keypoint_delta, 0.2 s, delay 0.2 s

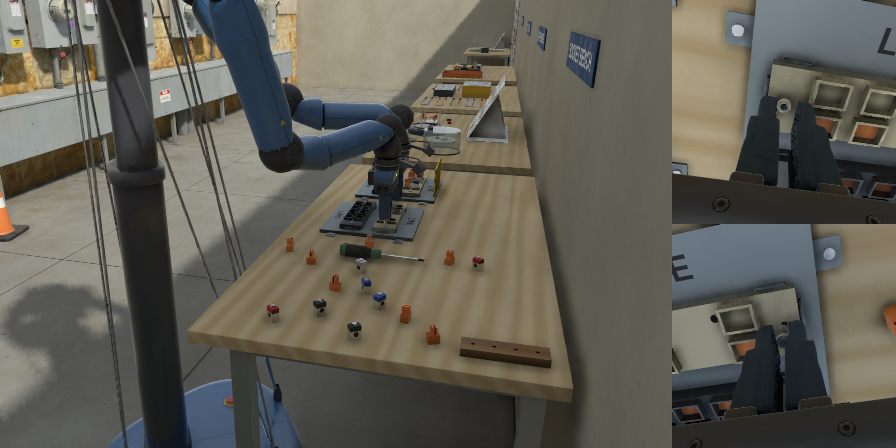R 132 503 1456, 0 100 0, -26 0 -96, 9. L 179 507 1637, 0 100 0, -27 0 -96, 14. Base. Camera 564, 0 34 94, 100 0 0

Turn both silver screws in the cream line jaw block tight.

R500511501498500489503500506 L500500500 B500500500
